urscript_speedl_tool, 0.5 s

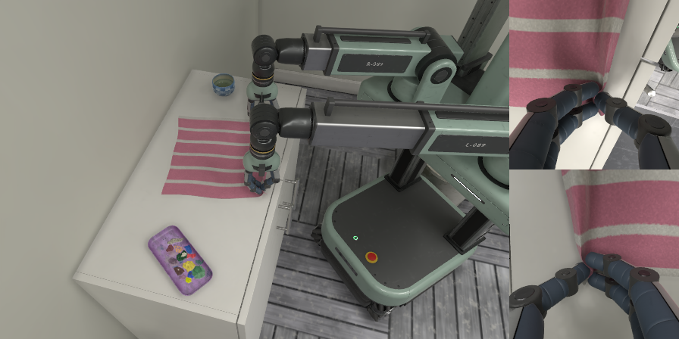R 13 811 811, -3 100 0, -100 -3 -1, 0, tips 0 -13 144, 12 0 146, -12 0 145. L 9 812 558, -3 100 0, 100 3 0, 0, tips 0 9 146, 12 -3 148, -12 -2 147. Camera 835, -1 80 60, 100 1 0

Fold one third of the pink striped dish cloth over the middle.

speedl(in_tool([-0.098, 0.005, -0.004, 0.00, 0.01, -0.52]), a=5) # right
rq_move(254) # right
set_thumb([0.000, 0.000, 0.000]) # right
set_index([0.000, 0.000, 0.000]) # right
set_middle([0.000, 0.000, 0.000]) # right
speedl(in_tool([0.112, 0.124, -0.008, 0.01, -0.02, -0.52]), a=5) # left
rq_move(255) # left
set_thumb([0.000, 0.000, 0.000]) # left
set_index([0.000, 0.000, 0.000]) # left
set_middle([0.000, 0.000, 0.000]) # left
